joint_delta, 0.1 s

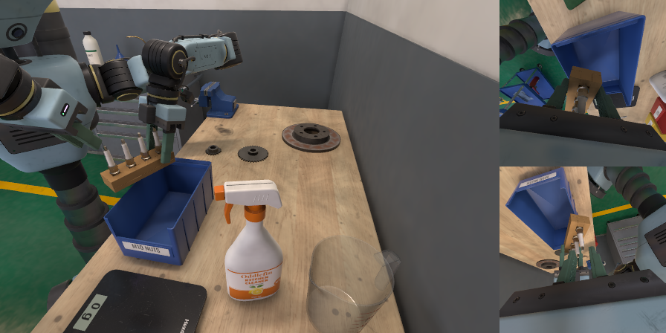R joints 129 -1 -119 68 -8 78 94, 383 107 274, -41 40 -82, -71 -71 1, 24. L joints 124 70 -107 130 114 -77 -16, 333 232 180, 9 -30 -95, 96 27 0, 49. Torso joints 274. Camera 866 133 489, -68 46 -57, 56 83 0

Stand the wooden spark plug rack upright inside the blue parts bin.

R510515506474503539503500 L509504506493505493519490
